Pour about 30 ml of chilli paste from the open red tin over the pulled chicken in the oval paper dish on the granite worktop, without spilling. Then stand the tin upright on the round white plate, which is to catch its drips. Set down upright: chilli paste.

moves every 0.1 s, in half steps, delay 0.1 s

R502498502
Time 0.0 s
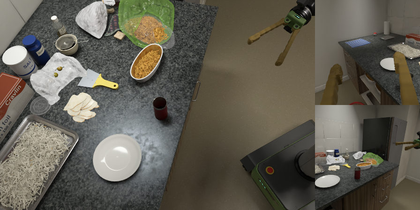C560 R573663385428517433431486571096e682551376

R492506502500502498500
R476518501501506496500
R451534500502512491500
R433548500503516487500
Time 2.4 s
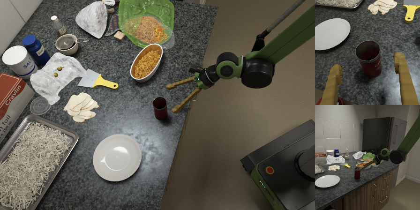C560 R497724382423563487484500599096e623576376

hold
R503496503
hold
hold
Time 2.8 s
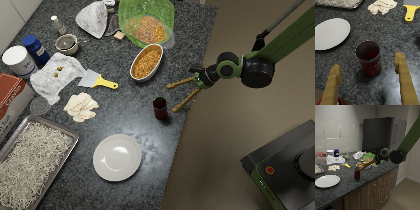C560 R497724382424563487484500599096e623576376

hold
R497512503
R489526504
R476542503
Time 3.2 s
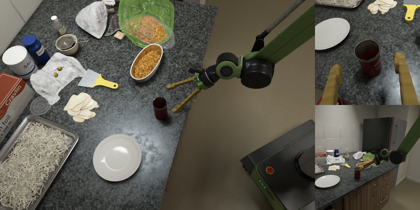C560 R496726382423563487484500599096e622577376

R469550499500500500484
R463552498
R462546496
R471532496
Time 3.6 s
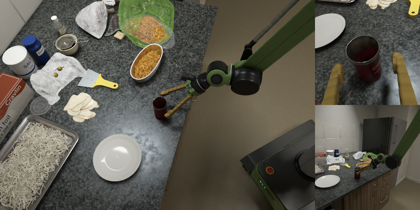C560 R488738382423563487484500599081e610588378

R481520498
R492510500
hold
hold
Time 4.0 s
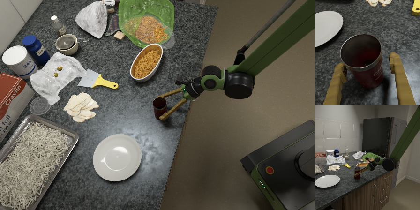C560 R485741381423563487484500599080e607591378

R503496503500500500462
hold
hold
hold
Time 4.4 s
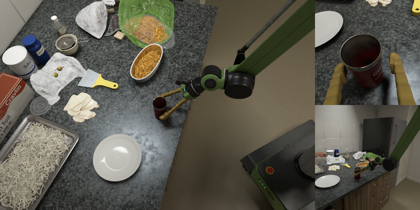C560 R485741381423563487484500599079e607591378

hold
hold
hold
hold
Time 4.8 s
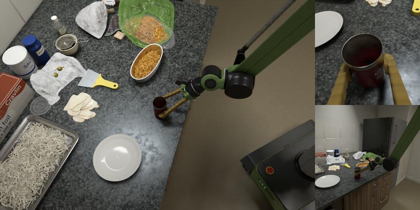C560 R485741381423563487484500599058e607591378

hold
hold
hold
hold
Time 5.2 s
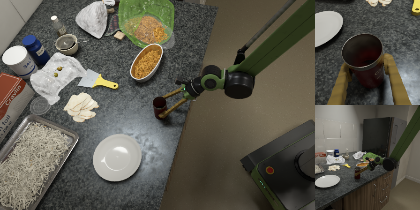C560 R485741381423563487484500599057e607591378

R501480504502500500500
R498460509506496501500
R495444526519488502500
R489440543532480505500
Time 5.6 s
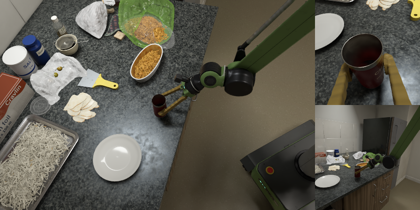C560 R484736383424564488481496598057e609588377

R485448554540474506500
R483460561546470506500
R480474570548470506500
R477480575548468504500
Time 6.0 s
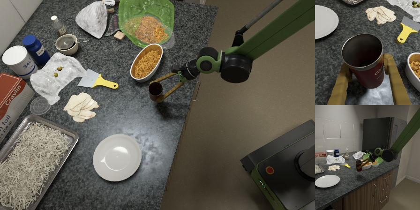C560 R481726395424564492462466586057e616583380

R477484581548468504500
R475490585547468502500
R474496588547470502500
R474500589547468502500
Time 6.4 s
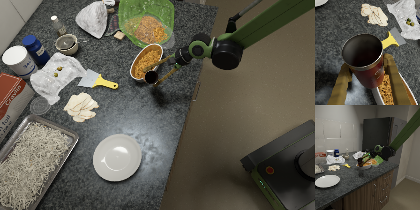C560 R474723414424565497444437553057e615585388

R475502591549468502500
R476504589549468500500
R475506585549468500500
R477508583547468500500
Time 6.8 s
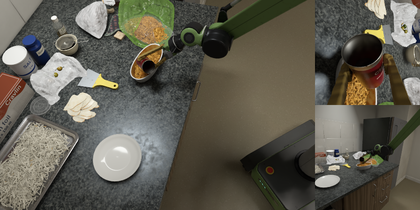C560 R469724431424565501436425517057e613590394

R479508580547468500500
R480508576547468500500
R480508570544472503500
R481508563539478508500
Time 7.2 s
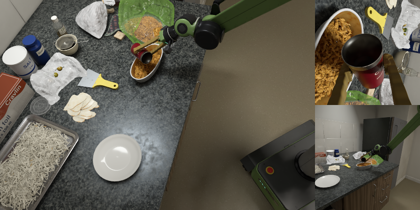C560 R463727450423564506438428471057e609598403

R487504552527486511500
R492502539516492509500
R496500521
R500500508503500503500
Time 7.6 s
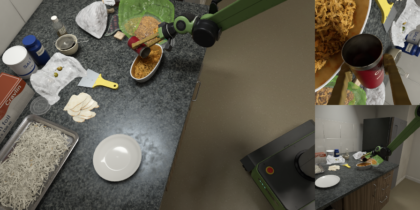C560 R460728458419559508444429456057e608602407

hold
hold
hold
hold
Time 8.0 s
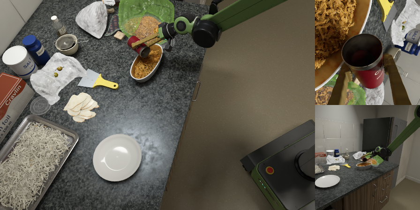C560 R460728458419558509445429456057e608603407

hold
hold
hold
hold
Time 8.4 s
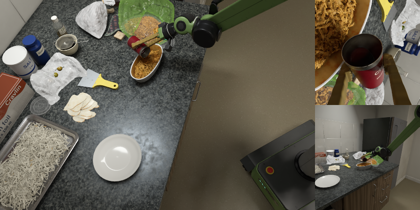C560 R460728458419558509445429456057e608603407

hold
hold
hold
hold
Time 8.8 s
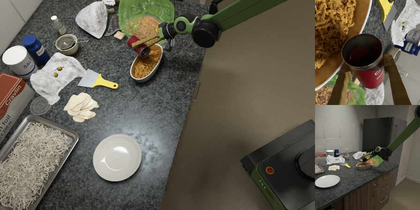C560 R460728458419558509445429456057e608603407

hold
hold
hold
hold
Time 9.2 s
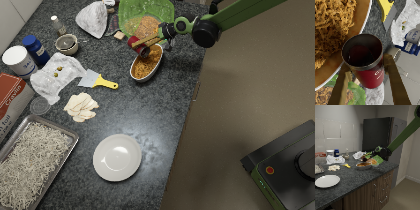C560 R460728458419558509445429456057e608603407

hold
hold
hold
hold
